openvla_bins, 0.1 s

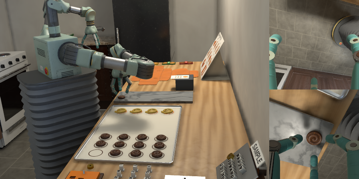R -81 7 1921, 7 95 30, -93 -5 36, 57, tips 0 -36 147, 31 18 147, -32 18 146. L -314 -330 2420, 7 95 30, 53 22 -82, 142, tips 0 82 147, 71 -41 147, -71 -41 147. Base. Camera 651, -7 -95 -31

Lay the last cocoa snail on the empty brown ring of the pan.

128 130 129 128 128 128 102 128 128 128 128 128 128 128 128 128 128 128 128 128 128 128 255 128 128 128 128 128 128 128 128 128 128 128 128
